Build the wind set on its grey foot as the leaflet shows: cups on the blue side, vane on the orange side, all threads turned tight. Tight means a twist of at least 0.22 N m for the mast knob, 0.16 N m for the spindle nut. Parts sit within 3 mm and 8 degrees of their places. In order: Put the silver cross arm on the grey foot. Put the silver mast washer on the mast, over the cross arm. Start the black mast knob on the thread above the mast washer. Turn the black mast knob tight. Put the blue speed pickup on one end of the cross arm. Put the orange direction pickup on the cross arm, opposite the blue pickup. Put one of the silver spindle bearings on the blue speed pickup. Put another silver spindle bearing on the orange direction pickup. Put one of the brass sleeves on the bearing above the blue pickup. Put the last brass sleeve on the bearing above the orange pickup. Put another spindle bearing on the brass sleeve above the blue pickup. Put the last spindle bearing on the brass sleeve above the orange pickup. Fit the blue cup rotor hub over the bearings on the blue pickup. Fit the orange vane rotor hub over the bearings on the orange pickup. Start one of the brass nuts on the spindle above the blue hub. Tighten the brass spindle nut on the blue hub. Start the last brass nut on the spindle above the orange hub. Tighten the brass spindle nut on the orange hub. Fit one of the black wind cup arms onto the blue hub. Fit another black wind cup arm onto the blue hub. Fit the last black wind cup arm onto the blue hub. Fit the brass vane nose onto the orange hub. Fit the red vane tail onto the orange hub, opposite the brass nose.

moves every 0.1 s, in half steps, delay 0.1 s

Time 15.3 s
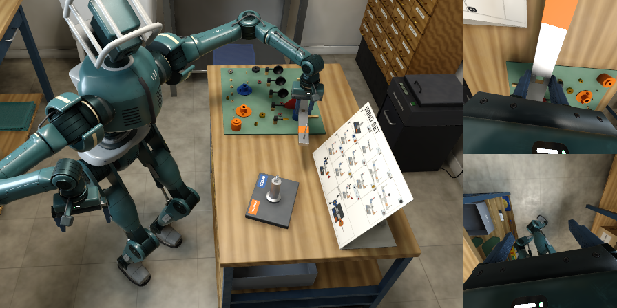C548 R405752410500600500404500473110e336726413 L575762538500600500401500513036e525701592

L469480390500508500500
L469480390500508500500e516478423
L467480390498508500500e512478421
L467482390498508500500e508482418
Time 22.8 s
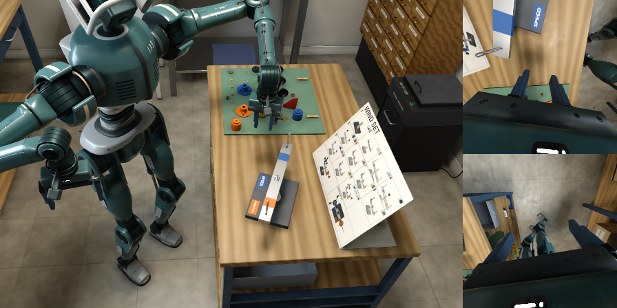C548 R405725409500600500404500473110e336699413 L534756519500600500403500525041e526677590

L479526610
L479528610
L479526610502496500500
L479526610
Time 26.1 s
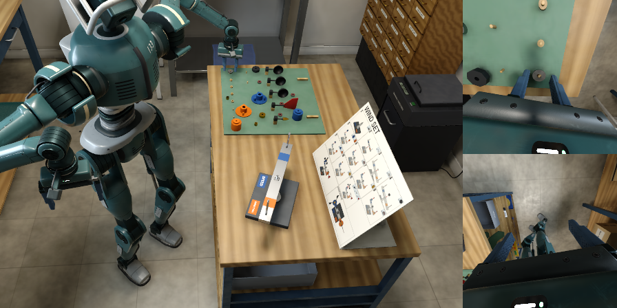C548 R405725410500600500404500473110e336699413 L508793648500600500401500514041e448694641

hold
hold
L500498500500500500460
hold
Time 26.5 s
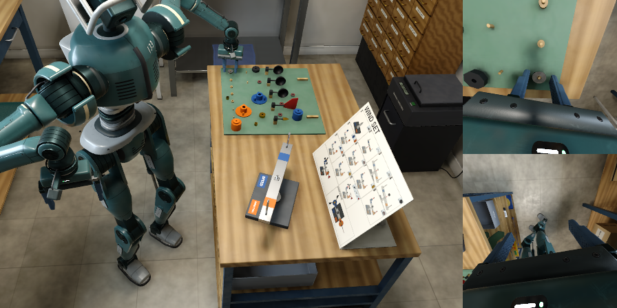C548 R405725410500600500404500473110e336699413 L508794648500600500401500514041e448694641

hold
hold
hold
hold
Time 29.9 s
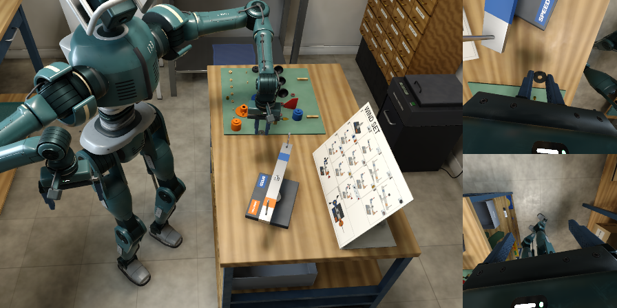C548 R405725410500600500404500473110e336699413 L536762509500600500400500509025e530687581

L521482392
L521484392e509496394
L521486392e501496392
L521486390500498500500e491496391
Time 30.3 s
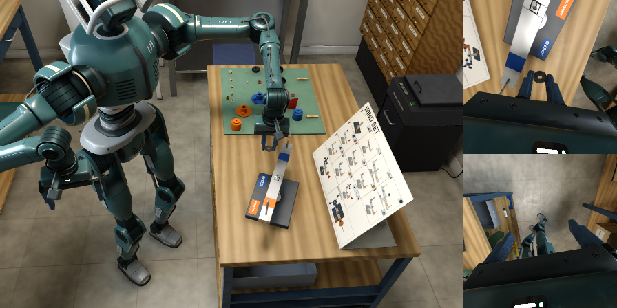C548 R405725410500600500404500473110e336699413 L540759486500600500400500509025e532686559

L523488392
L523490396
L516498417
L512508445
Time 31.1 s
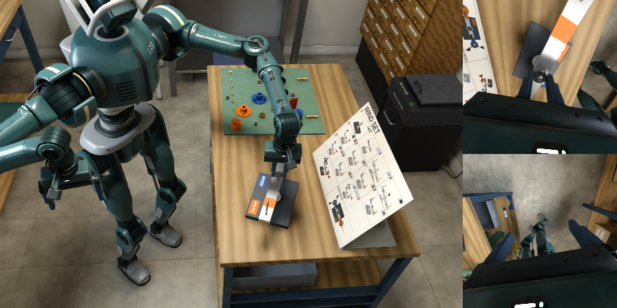C548 R405725410500600500404500473110e337700412 L545758462500600500400500508025e526690533

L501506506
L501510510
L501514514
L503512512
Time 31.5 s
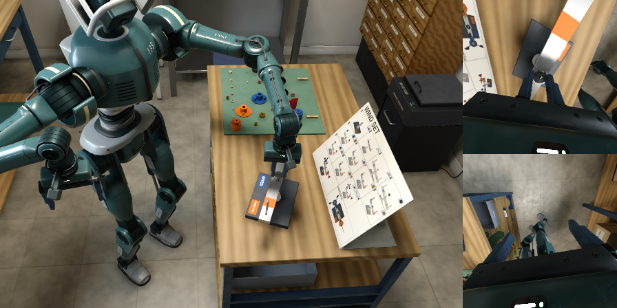C548 R405725410500600500404500473110e337700412 L545760463500600500400500508025e527690535

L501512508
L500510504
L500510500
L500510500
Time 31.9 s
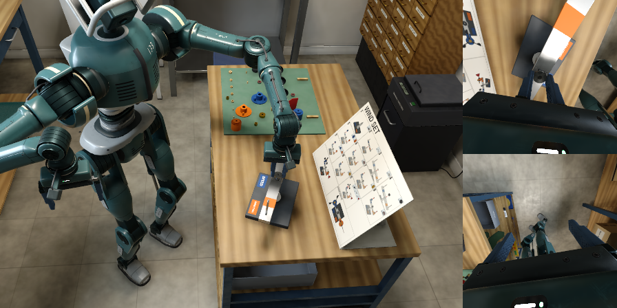C548 R405725410500600500404500473110e337700412 L546762464500600500400500508025e527692536

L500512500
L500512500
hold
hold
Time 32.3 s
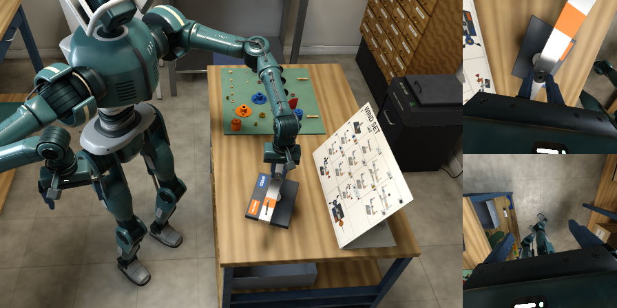C548 R405725410500600500404500473110e337700412 L545763464500600500400500508025e527692535

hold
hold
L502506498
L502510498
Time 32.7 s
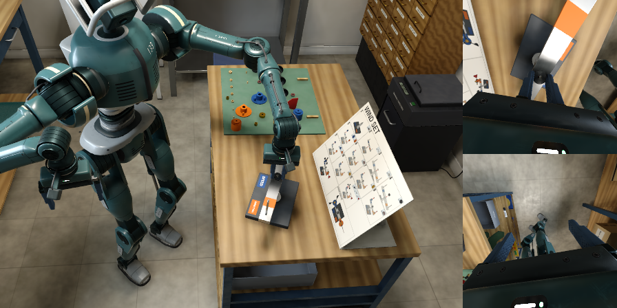C548 R405725410500600500404500473110e337700412 L545764464500600500400500508024e527693535

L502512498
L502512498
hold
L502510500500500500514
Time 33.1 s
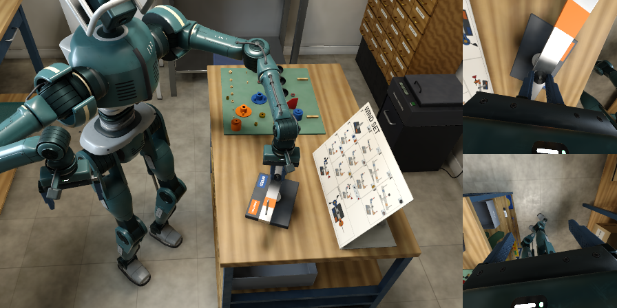C548 R405725410500600500404500473110e337700412 L545765464500600500400500508024e527694535

hold
hold
hold
L500504498
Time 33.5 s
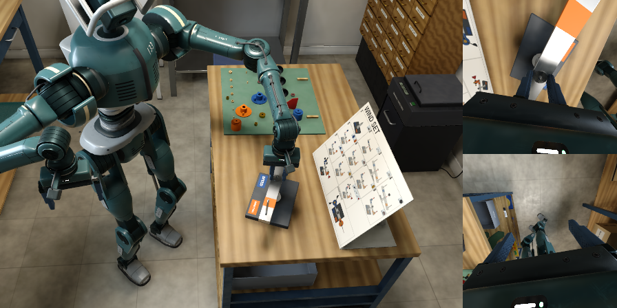C548 R405725410500600500404500473110e337700412 L546766464500600500400500508038e527694535

hold
hold
hold
L498484500
L498460504500500500511
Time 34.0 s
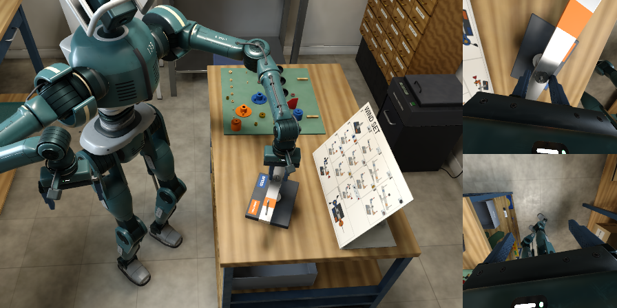C548 R405725410500600500404500473110e337700412 L546766464500600500400500508038e527694535

L497438528500498500500
L496430556500494500500e519454566
L498432582500492500500e521454591
L496440596500492500500e516458604
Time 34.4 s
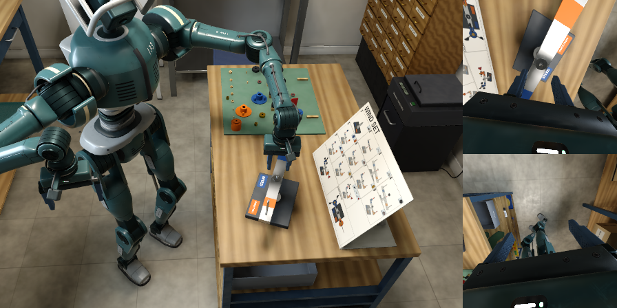C548 R405725409500600500404500473110e337699412 L545753472500600500400500505049e530685547

L496448604500492500500e509468609
L495452608500490500500e501472611
L495470612500490502500
L494490616502490502500
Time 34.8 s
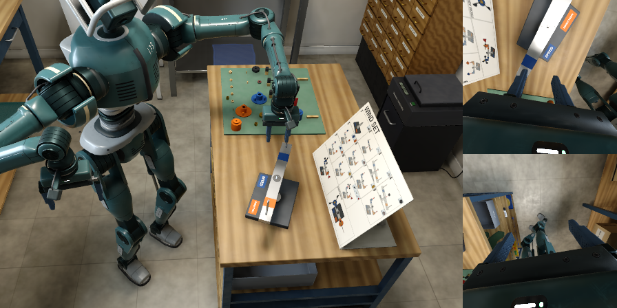C548 R405725409500600500404500473110e337700412 L544743494501600499400501499049e531680571

L496508616502490500500
L496520616502490500500
L497528614502490502500
L497532614502490502500
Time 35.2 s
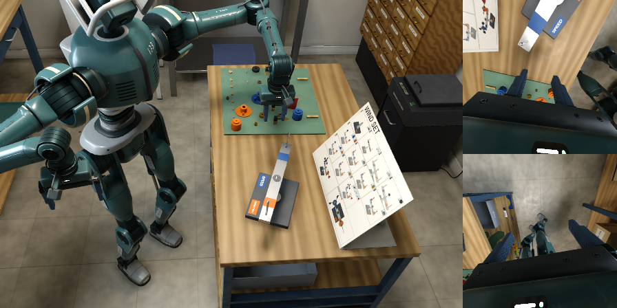C548 R405725409500600500404500473110e337700412 L543745518501600500400501492049e526684594

L497534614500492500500
L497532614500492500500
L495530612502490500500
L495530612502490500500
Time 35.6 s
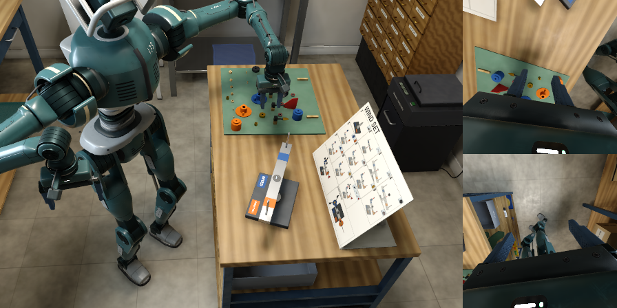C548 R405725410500600500404500473110e337700412 L543751541500600499401500485049e514689614

L497532612502490500500
L497532612500490500500
L497532612500490500500
L497530614502492500500e419522550
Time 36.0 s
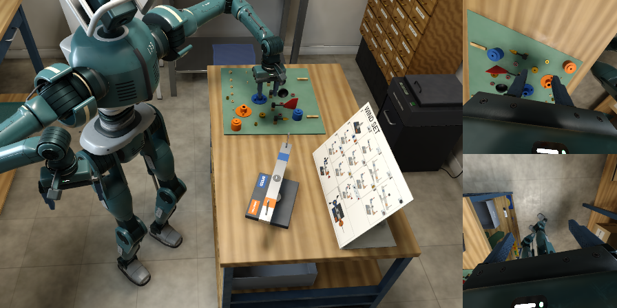C548 R405725410500600500404500473110e337700412 L542758565500600499402500478049e497693628

L495530614502492500500
L495532612500490500500
L495532614502490500500
L497530612502490500500e438512522
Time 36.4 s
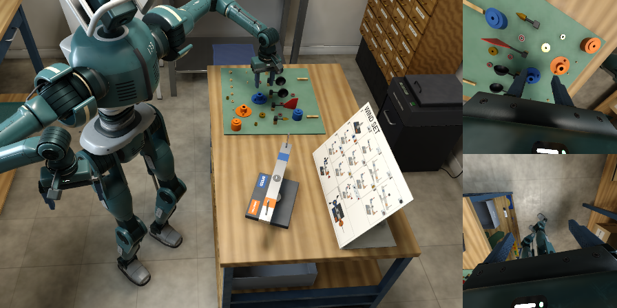C548 R405725410500600500404500473110e337700412 L541764588500600499404500472049e481697636

L497530612502490500500
L497530612500490500500
L495532614500490500500
L495532612500492498500e465508507
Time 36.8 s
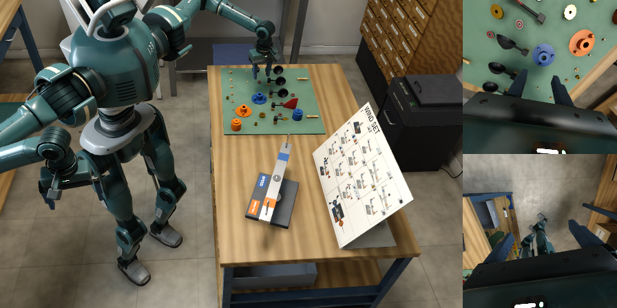C548 R405725410500600500404500473110e337700412 L540771612500600499406500465049e471698639

L495530612502492498500e476514504
L495530612502490500500
L495532612500490500500
L495532606500492500500
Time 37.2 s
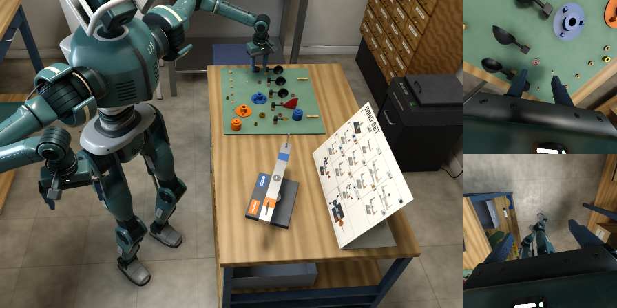C548 R405725410500600500404500473110e337700412 L539777635500600500409500459049e467700640

L498530582502494500500
L499526554
L499516528
hold
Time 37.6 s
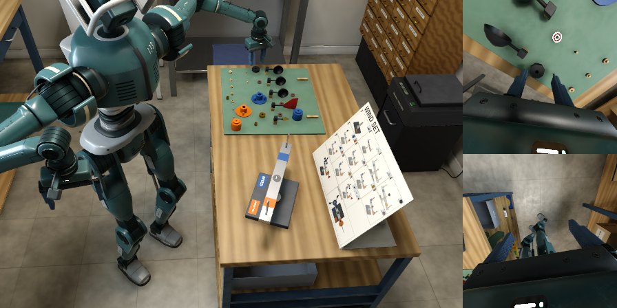C548 R405725410500600500404500473110e337700412 L538783651500600500410500456049e469701639

hold
hold
hold
L502514500
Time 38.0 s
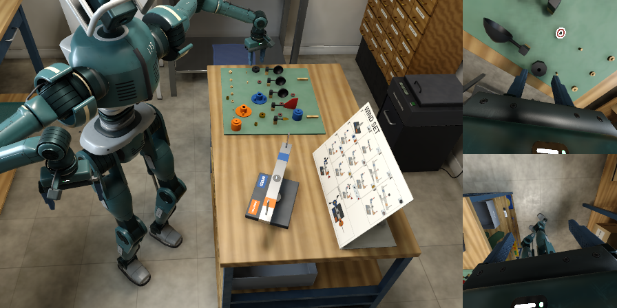C548 R405725409500600500404500473110e337700412 L538783651500600500410500456049e469701639

L504528498e511514495
L504540498
L502546500
L500540500
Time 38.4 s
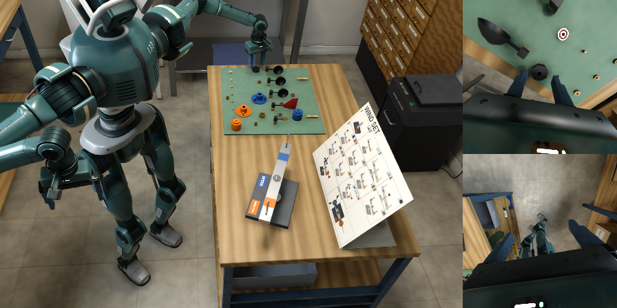C548 R405725410500600500404500473110e337700412 L539790651500600500410500456049e472704638

L502526500
hold
hold
L498500500
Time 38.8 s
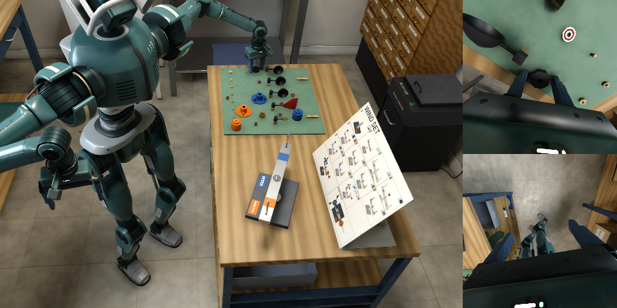C548 R405725410500600500404500473110e337700412 L539794651500600500410500456049e474705637

L498500500500500500460
L500500500500500500460
L500500500500500500460
L500500500500500500465
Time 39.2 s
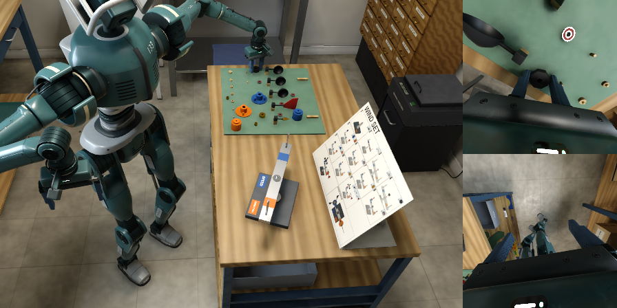C548 R405725410500600500404500473110e337700412 L539794651500600500410500456035e473705637

hold
hold
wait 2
L500480498
L501458494500498500500
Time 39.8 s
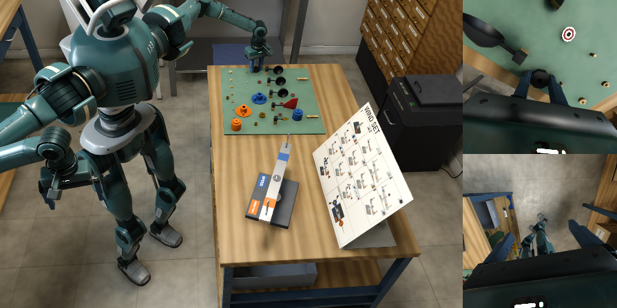C548 R405725410500600500404500473110e337700412 L539793651500600500410500456034e473704638

L501434474500492500500
L501424450500484500500
L504434422498474500500e479488506
L506454400498466500500
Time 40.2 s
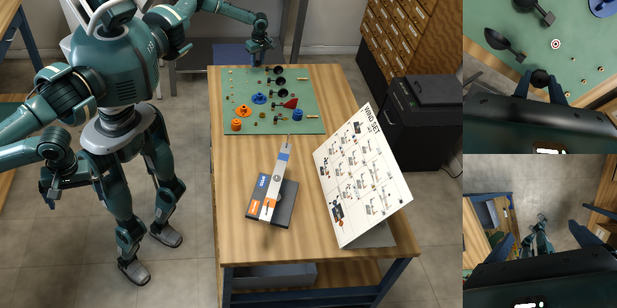C548 R405725409500600500404500473110e337700412 L539779642500600500416500446034e468700639

L507466390498464500500
L507470388498464500500
L505470388498462502500e522500496
L505470388498462502500
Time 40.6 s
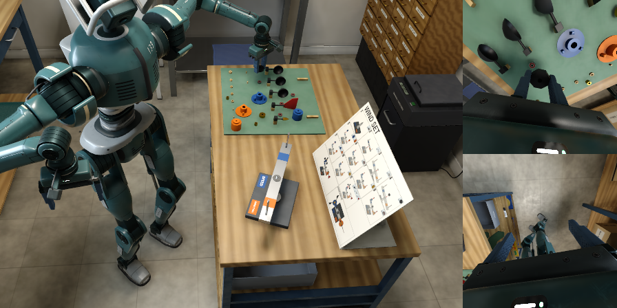C548 R405725410500600500404500473110e337700412 L540772619501600500433501426034e470699639

L507468388498462500500
L507468388498464500500
L505470388498464500500
L505470388498462502500
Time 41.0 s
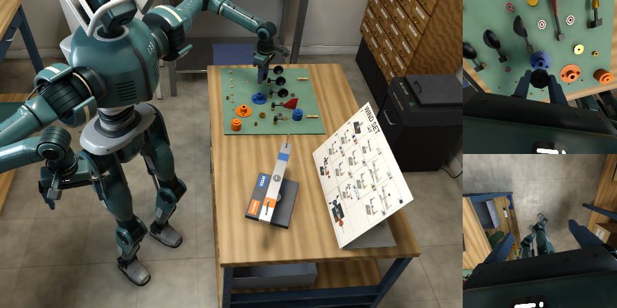C548 R405725410500600500404500473110e337700412 L541766595501600500454501411034e480697637

L507468388498462502500
L507468388498462500500
L505470388498462500500
L505468388498462500500
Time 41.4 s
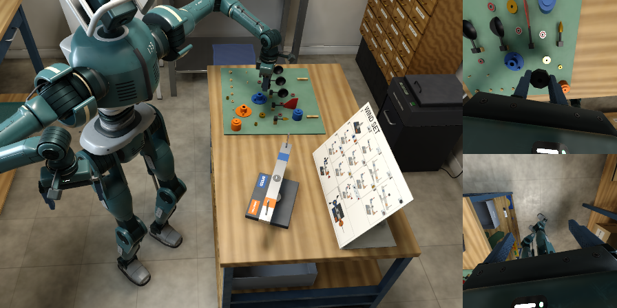C548 R405725410500600500404500473110e337700412 L543759572500600500480500402034e495694629

L505468388498464500500
L505468388498464502500
L507470390498462502500e573472429
L505470390498462500500e568468420
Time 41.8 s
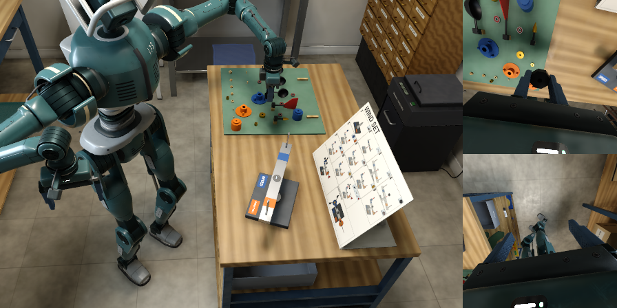C548 R405725409500600500404500473110e337700412 L544753549500600500507500400034e511689616

L505468390498462500500e563466416
L507468390498462500500
L505468388498464500500
L505470388498464500500
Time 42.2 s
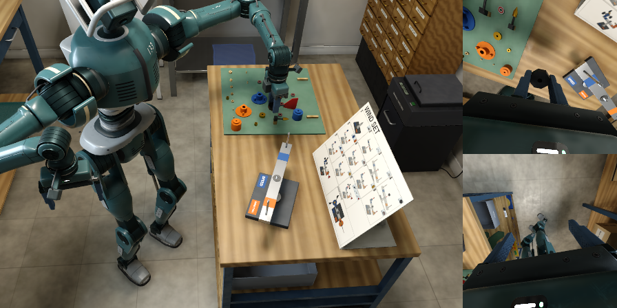C548 R405725410500600500404500473110e337700412 L545746526500600500533500406034e524683597

L505472388498462500500
L505480388498462502500
L505494388498464502500e521482394
L505508388500466500500e515494387
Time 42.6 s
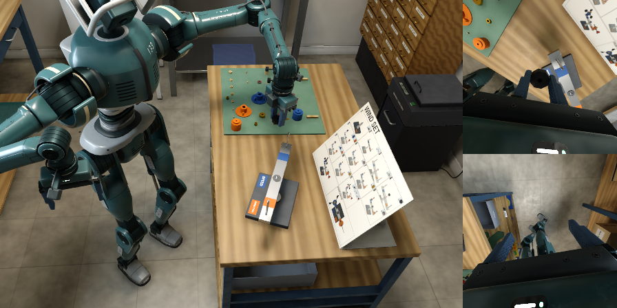C548 R405725410500600500404500473110e337700412 L546743502499600500557500418034e530679575

L507526390500470498500e509508388
L507544394498474500500e503522392
L506552398498476500500e494528397
L506552404498478500500e486528400
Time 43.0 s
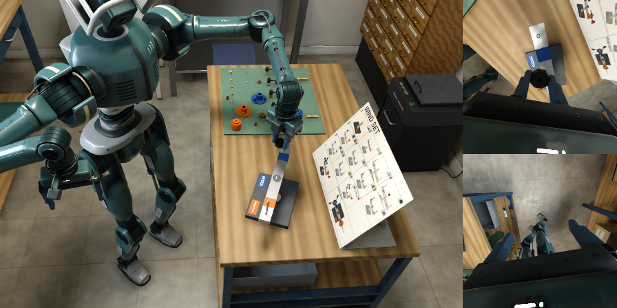C548 R405725410500600500404500473110e337700412 L548750480499600501573501432034e531682552

L506540424498482498500e484524422
L505528448498488498500
L504514476
L503506494
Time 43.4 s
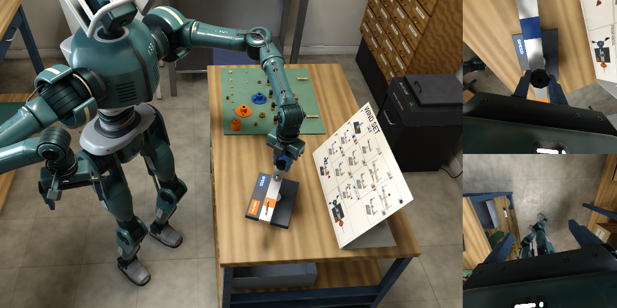C548 R405725409500600500404500473110e337700412 L548756468500600500579500439034e528687539

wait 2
L500500500
hold
Re493492505 L496502498e499496494
L491508491e497494490
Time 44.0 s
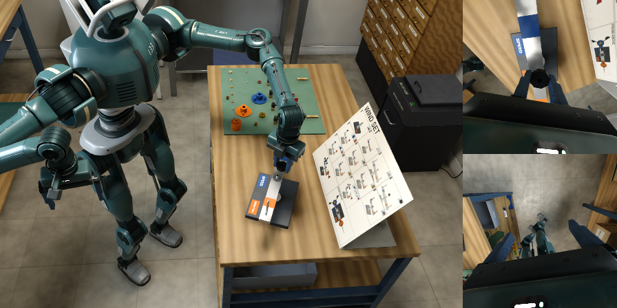C548 R405725409500600500404500473110e337700412 L548757468500600500579500439034e528687539

L487510485e496500483
L487514485
L489512489
L494512495
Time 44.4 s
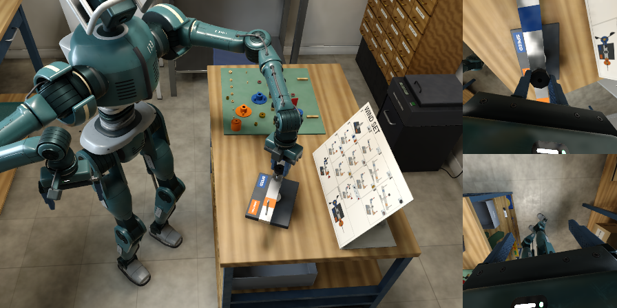C548 R405725409500600500404500473110e336699413 L546759465500600500579500438034e527687536

L498512500
L502514500
L500514500
L500514500
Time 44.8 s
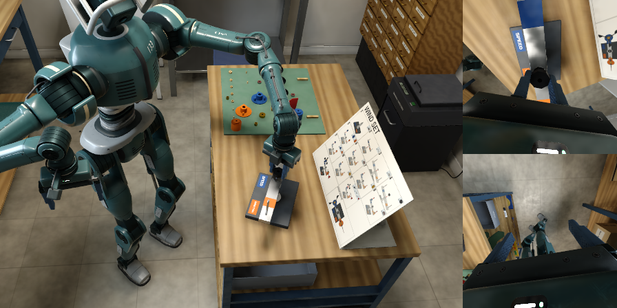C548 R405725410500600500404500473110e336699413 L545761465500600500579500438034e527689536

L500510500
hold
L502504500
hold
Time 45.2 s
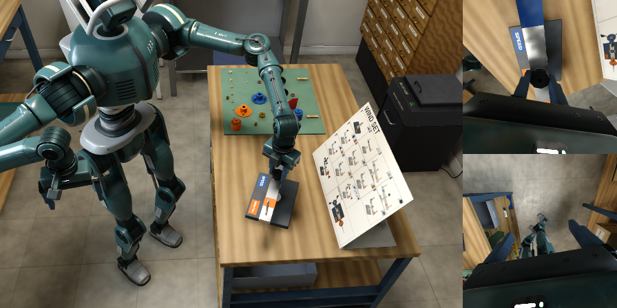C548 R405725410500600500404500473110e336699413 L545763465500600500579500438034e527689535

hold
L502504500500542500500
L502504500500586498500
L502504500500606498500e502504500
L502504500500608498500
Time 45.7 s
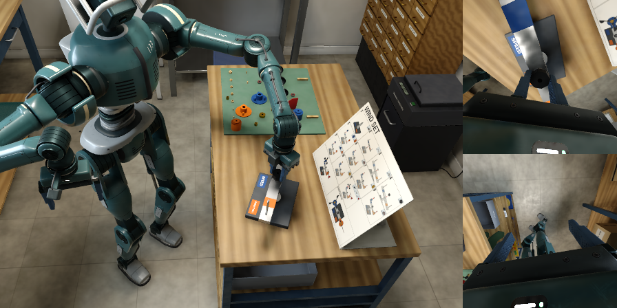C548 R405725410500600500404500473110e336699413 L545763465500600500550500413034e527690536

L502504500500608498500
L502504500500610496500e502500500
L502504500500610496500
L502504500500610496500
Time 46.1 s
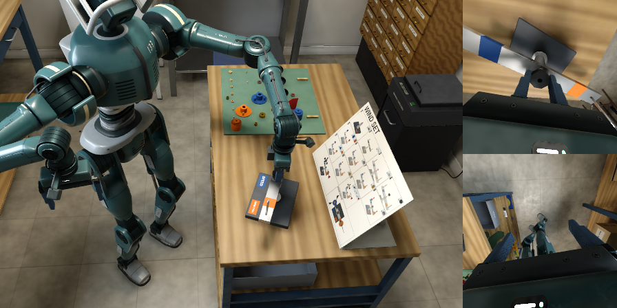C548 R405725410500600500404500473110e336699413 L545763465499600500475500403034e527691535

L502504500500608496500
L502504502500608496500e502498502
L502504502500608496500
L502504502500610496500
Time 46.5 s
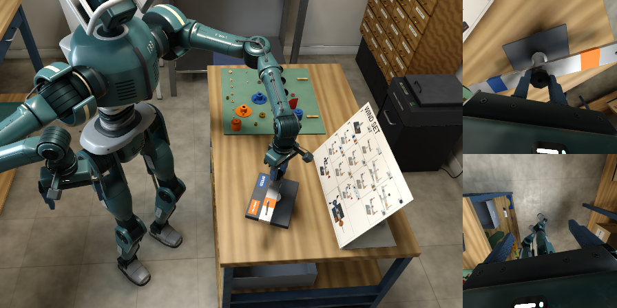C548 R405725410500600500404500473110e337700412 L545763464499600500415499448034e527691536

L502504502500610496500
L502502502500610496500e502498500
Re498498502 L502502502500608496500
L502502502500608496500
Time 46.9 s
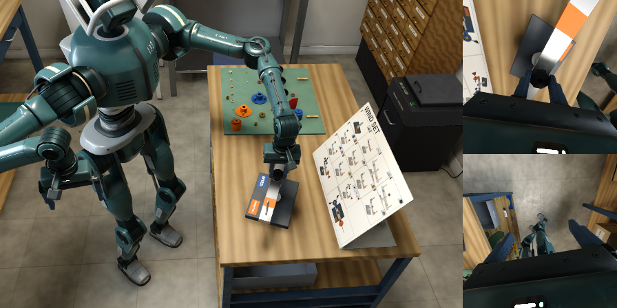C548 R405725409500600500404500473110e337700412 L545763464499600500403499523034e527692536

L502502502500608496500
L502502500499610494500
L502502500499610494500
L502502500498608496500
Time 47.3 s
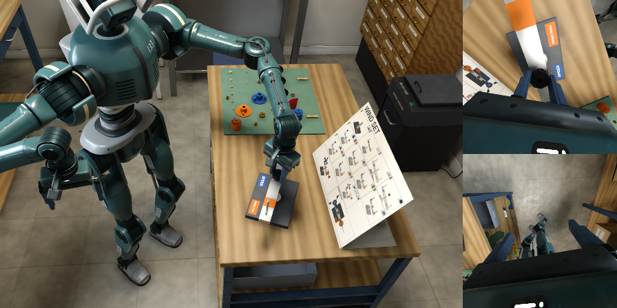C548 R405725410500600500404500473110e336699413 L545763465499600501447499585034e527693536

L502502500498608496500e502498502
L502502500498608496500
L502502500498608496500
L502502500498608498500
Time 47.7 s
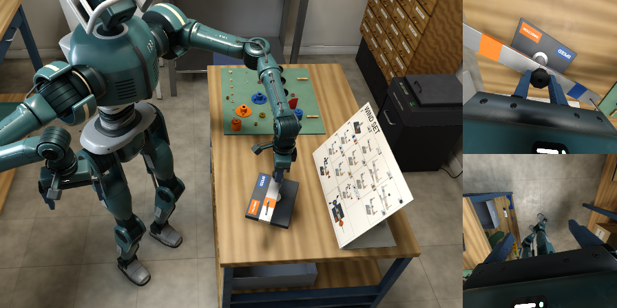C548 R405725410500600500404500473110e336699413 L545763465499600501522499598034e527693536

L502502500498608498500e502498502
L502502500498600498500
L502502500498564498500
L502502500498526498500
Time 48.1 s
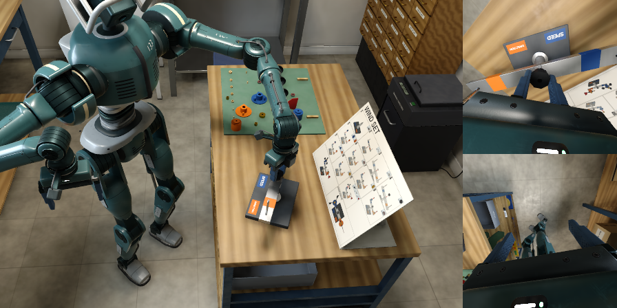C548 R405725409500600500404500473110e336699413 L545763465499600501581500558034e527693536

hold
hold
hold
L502502500498498498512
